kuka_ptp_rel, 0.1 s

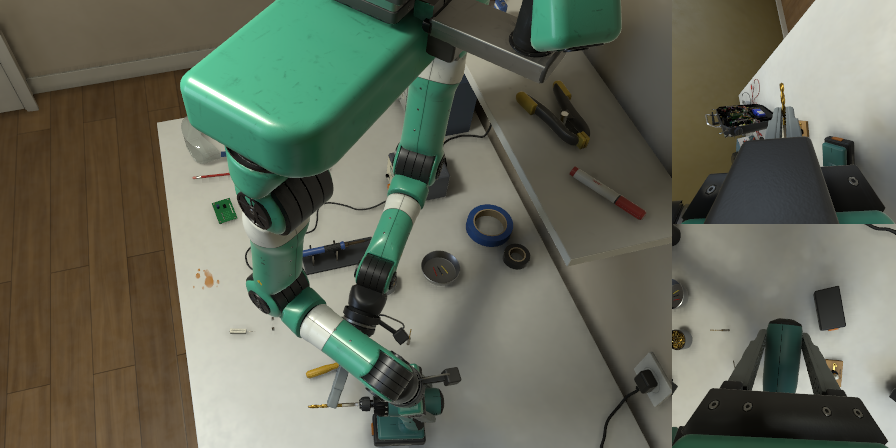R joints 6 -14 112 -158 88 -41, 243 -136 164, 20 35 -91, 61 -78 -17, 49. L joints -77 -2 82 1 -26 -75, 100 -236 172, 18 -79 -58, -39 49 -78, 5. Torso joints 605. Base. Camera 361 -586 1346, -34 47 -82, 81 58 0

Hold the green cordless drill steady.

R: GRIP(39.1)
L: PTP_REL {A1 0.15, A2 -0.06, A3 0.06, A4 0.27, A5 0.00, A6 -0.33}
L: GRIP(0.4)
